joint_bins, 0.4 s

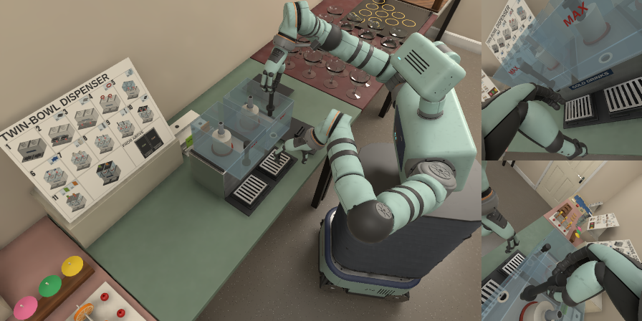R joints 118 39 -45 72 127 -108 42, 566 11 1152, 0 0 -100, 56 83 -1, 15, tips 13 25 104, 20 52 105, 5 52 106. L joints 117 74 -77 131 107 -101 119, 481 141 983, 0 0 -100, -100 -3 0, 65, tips 13 0 105, 20 -78 106, 6 -78 105. Torso joints 138. Base. Camera 544 815 1807, 9 -62 -78, -99 -15 1

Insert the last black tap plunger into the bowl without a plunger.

102 130 129 166 112 148 126 1 128 128 128 128 128 128 128 128 128 128 128 128 128 128 128 128 206 128 128 128 128 128 128 128 128 128 128 128 128 128
